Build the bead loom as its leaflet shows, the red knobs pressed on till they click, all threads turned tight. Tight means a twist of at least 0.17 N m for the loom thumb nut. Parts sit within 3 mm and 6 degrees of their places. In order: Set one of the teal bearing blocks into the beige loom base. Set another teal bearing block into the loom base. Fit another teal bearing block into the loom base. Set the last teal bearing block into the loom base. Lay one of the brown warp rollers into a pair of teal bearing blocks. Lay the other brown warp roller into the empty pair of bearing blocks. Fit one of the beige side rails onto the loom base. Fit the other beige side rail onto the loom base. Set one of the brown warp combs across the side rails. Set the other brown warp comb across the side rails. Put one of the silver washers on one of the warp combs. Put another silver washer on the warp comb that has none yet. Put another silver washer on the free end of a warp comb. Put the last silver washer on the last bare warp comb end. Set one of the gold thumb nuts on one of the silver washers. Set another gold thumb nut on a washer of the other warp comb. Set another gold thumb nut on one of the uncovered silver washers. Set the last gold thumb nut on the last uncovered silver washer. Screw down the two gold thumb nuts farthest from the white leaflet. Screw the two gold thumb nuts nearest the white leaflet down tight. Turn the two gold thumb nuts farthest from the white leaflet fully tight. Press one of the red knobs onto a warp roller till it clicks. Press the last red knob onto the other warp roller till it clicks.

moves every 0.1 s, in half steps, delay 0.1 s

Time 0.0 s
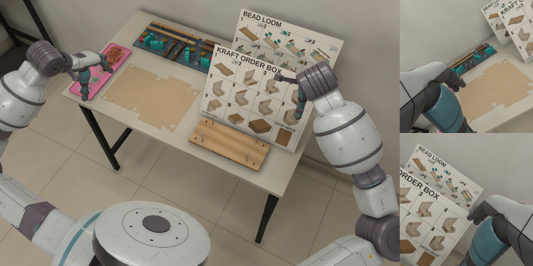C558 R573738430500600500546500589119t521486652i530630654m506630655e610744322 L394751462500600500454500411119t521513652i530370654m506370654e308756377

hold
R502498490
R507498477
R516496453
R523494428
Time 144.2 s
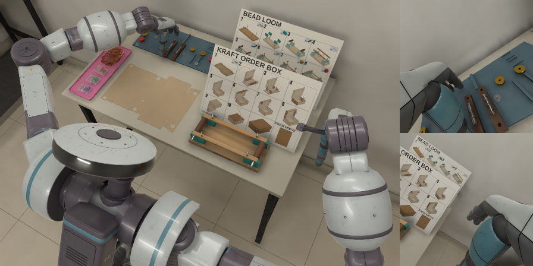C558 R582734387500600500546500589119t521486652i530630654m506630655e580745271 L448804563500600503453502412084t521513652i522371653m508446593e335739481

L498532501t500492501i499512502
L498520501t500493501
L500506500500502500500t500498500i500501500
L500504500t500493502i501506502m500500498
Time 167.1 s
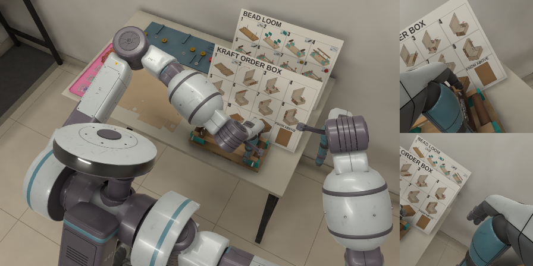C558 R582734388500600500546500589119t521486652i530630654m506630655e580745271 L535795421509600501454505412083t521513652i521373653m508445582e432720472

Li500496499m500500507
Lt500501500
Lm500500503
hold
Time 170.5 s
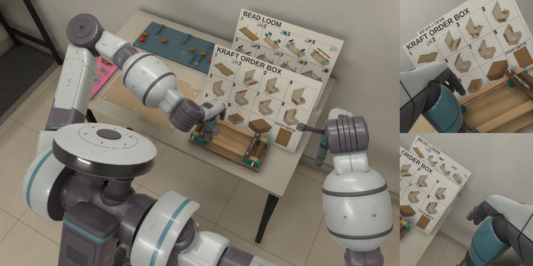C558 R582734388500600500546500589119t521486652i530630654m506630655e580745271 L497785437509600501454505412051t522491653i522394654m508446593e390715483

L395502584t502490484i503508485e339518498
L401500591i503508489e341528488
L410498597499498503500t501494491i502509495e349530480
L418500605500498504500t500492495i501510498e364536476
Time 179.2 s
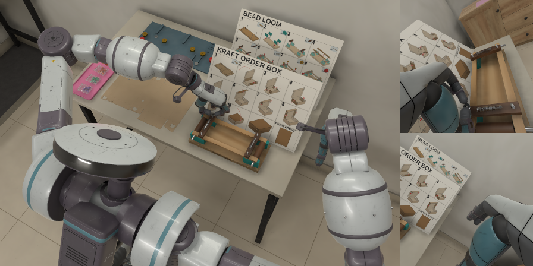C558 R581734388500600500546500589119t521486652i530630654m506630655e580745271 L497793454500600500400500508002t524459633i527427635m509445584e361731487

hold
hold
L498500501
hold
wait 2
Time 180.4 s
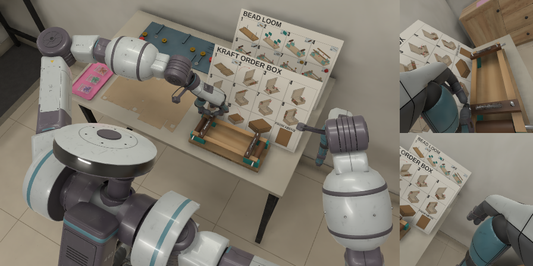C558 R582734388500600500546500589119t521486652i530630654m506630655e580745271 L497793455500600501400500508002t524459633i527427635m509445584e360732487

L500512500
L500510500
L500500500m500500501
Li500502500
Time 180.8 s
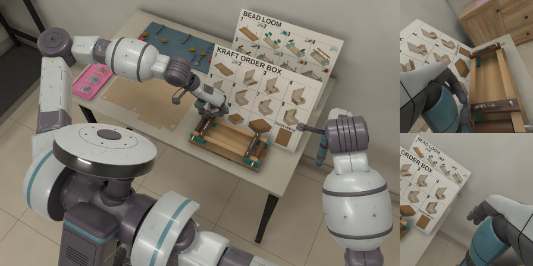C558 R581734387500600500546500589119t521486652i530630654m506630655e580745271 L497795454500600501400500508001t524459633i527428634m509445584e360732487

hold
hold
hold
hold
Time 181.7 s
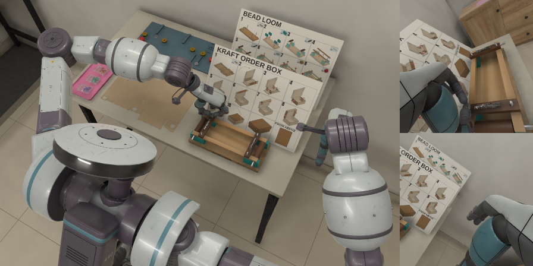C558 R582734387500600500546500589119t521486652i530630654m506630655e580745271 L497795454500600501400500508001t524459633i527429635m509445585e360733487

L498516501
L498516501t500499500i500501500
L498516501500502500500t501500500i500500501
Lt500501500i500499501
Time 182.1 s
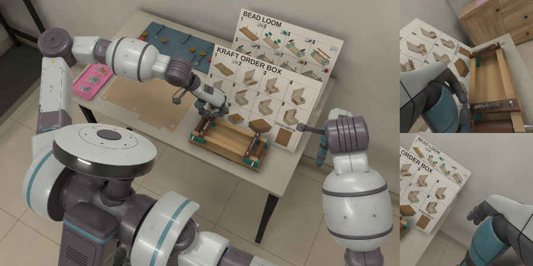C558 R582734387500600500546500589119t521486652i530630654m506630655e580745271 L497795454500600501400499508002t524459633i527428634m509445585e361733487

Lt500502500i499496500m500500502
Lt500506500i499492500m500500503
Li499492500m500501504
Li499495501m500501504
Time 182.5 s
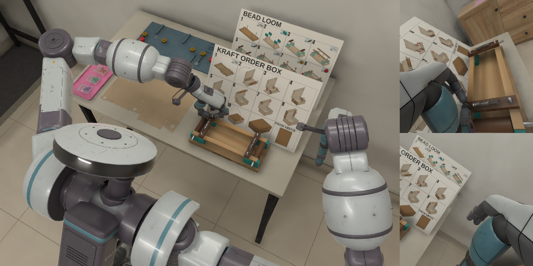C558 R581734388500600500546500589119t521486652i530630654m506630655e580745271 L497797455500600501400500509006t524461633i527424634m509445587e360734487

Lm500500504
hold
L502500499i500499500
Lm500500501
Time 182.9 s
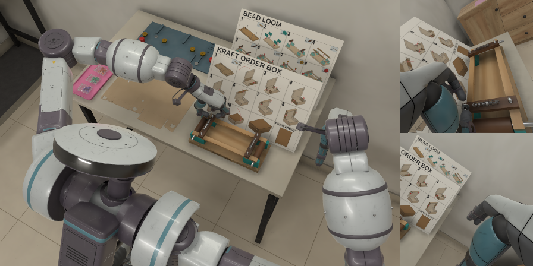C558 R582734388500600500546500589119t521486652i530630654m506630655e580745271 L497797455500600501400500509012t524465633i526419635m509446592e360734487

L504500500
hold
hold
hold
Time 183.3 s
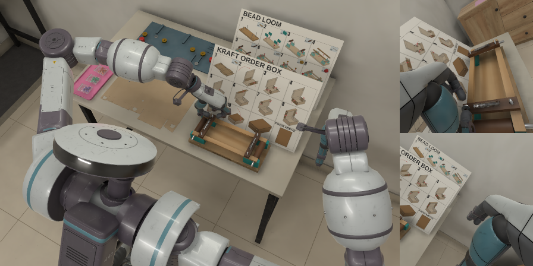C558 R582734388500600500546500589119t521486652i530630654m506630655e580745271 L497797454500600501400500509012t524465633i526419635m509446593e361734487

L496498502
L496498500t500499500i500502500
L496498500t500495500i501505500
hold
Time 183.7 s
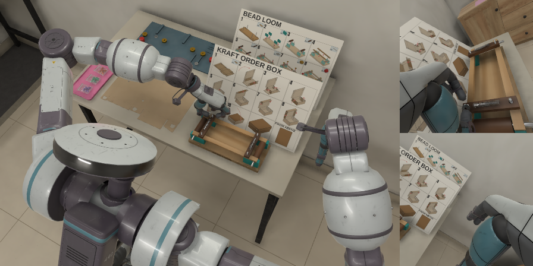C558 R582734388500600500546500589119t521486652i530630654m506630655e580745271 L497797455500600501400500509012t524465633i526419635m509446593e361734487

Li501505500
Li500505500
Li500505500
Lt500498500i500505500
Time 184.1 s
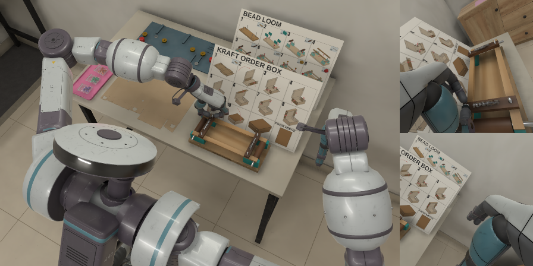C558 R582734388500600500546500589119t521486652i530630654m506630655e580745271 L497797455500600501400500509003t524460633i527426635m509446593e360734487

Lt500497500i501505500
Lt500496500i501505500
Lt500496500i500500499
Lt500496500i500499499
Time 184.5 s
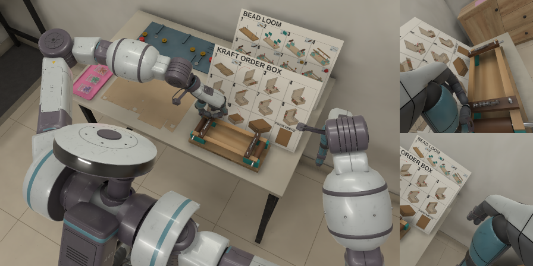C558 R582734388500600500546500589119t521486652i530630654m506630655e580745271 L497796454500600501400500509000t524456633i528431636m509446593e360734487

Lt500496500
Lt500501500i500501500
Lt500501499i500502499m500500498
Lt500500499i500503499m500500496
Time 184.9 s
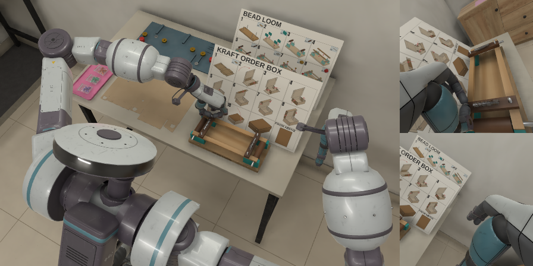C558 R581734388500600500546500589119t521486652i530630654m506630655e580745271 L496796455500600501400500509000t524454633i527430635m509446593e360734487

hold
Lm500500497
Lm500500498
Lm500500498
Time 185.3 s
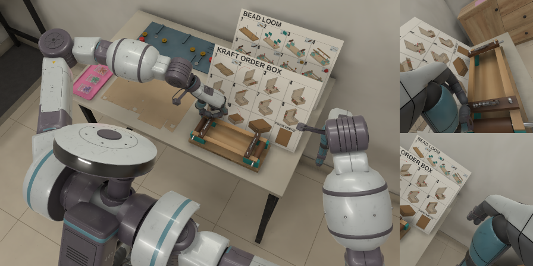C558 R582734388500600500546500589119t521486652i530630654m506630655e580745271 L497797454500600501400499509000t524455633i527431635m509446588e360734487

hold
L500498500
hold
L500496500
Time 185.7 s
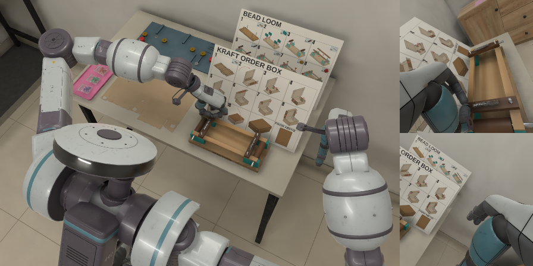C558 R582734388500600500546500589119t521486652i530630654m506630655e580745271 L497796454500600501400499509000t524455633i527431635m509446587e361734487

L500496500
L500496500
L500496500
Lt500499500
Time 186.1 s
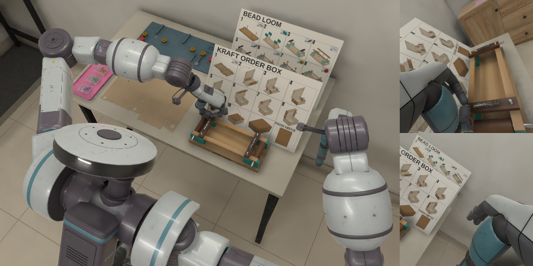C558 R582734388500600500546500589119t521486652i530630654m506630655e580745271 L497796454500600501400499509000t524454632i527432635m509446587e361733487

L500496500
Li500501500
L500496500
L500496500
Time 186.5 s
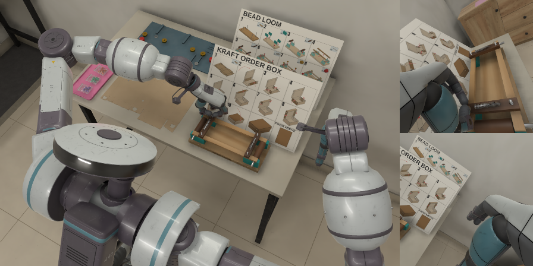C558 R582734388500600500546500589119t521486652i530630654m506630655e580745271 L497795454500600501400500509000t524454632i527432635m509446587e361733487

L500496500t500499500
L500496500
Li500501500
L500496500
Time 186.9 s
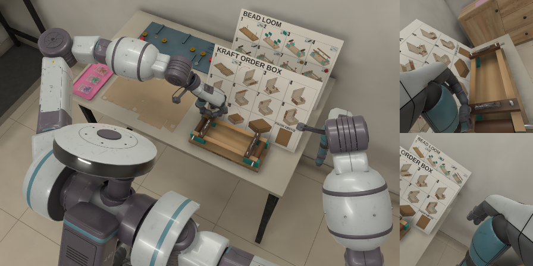C558 R582734388500600500546500589119t521486652i530630654m506630655e580745271 L497794454500600501400500509000t524453632i528433635m509446587e361733487

hold
L500496500t500499500i500501500
hold
L498498501
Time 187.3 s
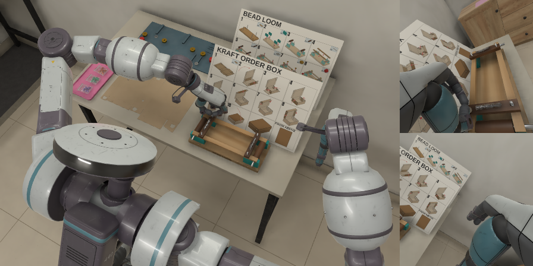C558 R582734388500600500546500589119t521486652i530630654m506630655e580745271 L497793454500600501400500509000t524452633i528433635m509446587e361733487

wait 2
Lt500499500
Lt500497499i500503498
L502496499t501489495i502511494
L502492499m500500499
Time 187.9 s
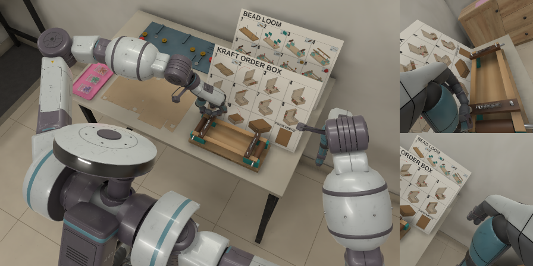C558 R582734388500600500546500589119t521486652i530630654m506630655e580745271 L497793455500600501400500509000t524452633i528434635m509446587e360733487

L500486500t501499504i500501504m500500501
L500484500t499517514i496482514m500500503e501486497
L500482500t497535518i494464517m500501505
L502482499t497533513
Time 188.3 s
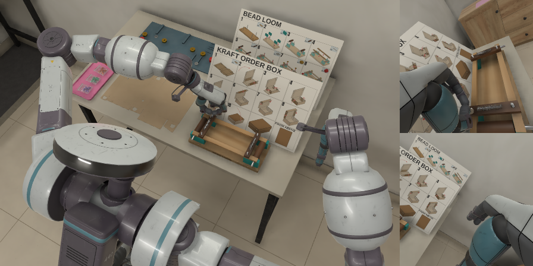C558 R582734388500600500546500589119t521486652i530630654m506630655e580745271 L497791454500600501400500509000t524452635i527434638m509446587e360731487

L502486499i497480504m500499503
L504488500t500507501m500499502
L506490499
L508492499
